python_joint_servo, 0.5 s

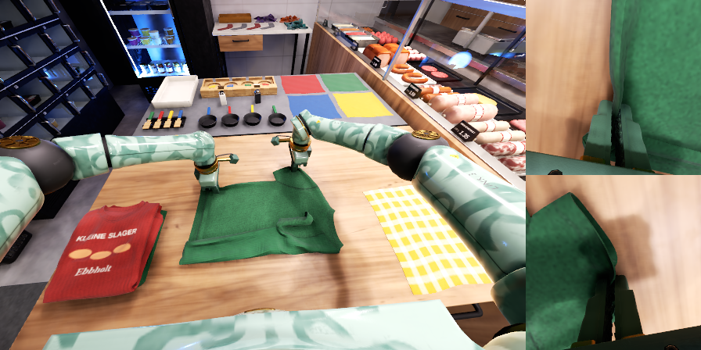R joints 81 18 -95 55 -122 84 -76, 598 -162 815, 3 1 -100, 100 0 3, 5. L joints 88 25 -108 80 107 -79 -9, 518 140 814, -1 0 -100, -100 -1 1, 6. Torso joints 321. Base. Head -4 52. Camera 147 -5 1351, 62 -4 -78, -7 -100 0
right.servo_j([1.419, 0.321, -1.665, 0.960, -2.125, 1.466, -1.325])
right.gripper.move(0.005)
left.servo_j([1.530, 0.434, -1.892, 1.399, 1.874, -1.371, -0.166])
left.gripper.move(0.006)
torso.move(0.321)
base.move(0.000, 0.000, 0.000)
head.move(-0.071, 0.901)

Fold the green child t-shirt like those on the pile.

right.servo_j([1.415, 0.329, -1.670, 0.983, -2.131, 1.467, -1.308])
right.gripper.move(0.000)
left.servo_j([1.525, 0.442, -1.896, 1.416, 1.863, -1.364, -0.155])
left.gripper.move(0.001)
